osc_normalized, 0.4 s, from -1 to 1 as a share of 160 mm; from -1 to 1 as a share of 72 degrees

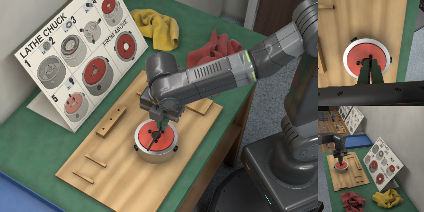R 436 -163 110, 0 0 -100, -65 76 0, 4. Camera 715 489 1147, -23 -55 -80, -92 39 -1

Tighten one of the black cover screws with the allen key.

[0.010, -0.017, -0.001, -0.003, 0.000, -0.614, 1.00]
